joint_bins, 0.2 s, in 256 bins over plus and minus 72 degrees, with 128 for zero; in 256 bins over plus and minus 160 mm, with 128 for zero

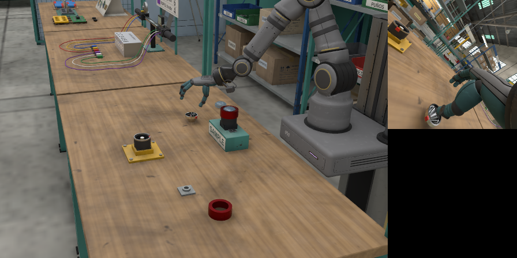R joints 78 21 35 131 -16 -27 -8, 430 -280 93, 32 -23 -92, 84 -39 38, 58, tips 12 4 104, 20 75 106, 5 75 105. Torso joints 574. Base. Camera 887 1089 653, -29 -86 -42, -95 32 2

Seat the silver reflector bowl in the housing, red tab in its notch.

128 127 126 129 130 128 128 186 128 128 128 128 128 128 128 128 128 128 128 128 128
